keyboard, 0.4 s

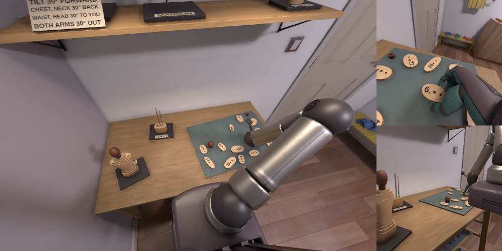R 415 773 506, -7 89 45, 99 0 16, 30, tips 15 15 124, 15 77 126, 6 44 74, -10 40 66, -22 39 60. Base. Camera 805, 0 79 62, 100 0 0

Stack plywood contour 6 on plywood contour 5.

> a1 f4 x8 thumb 0 4 0 index 0 -5 0 middle 0 0 1 ring 0 0 -1
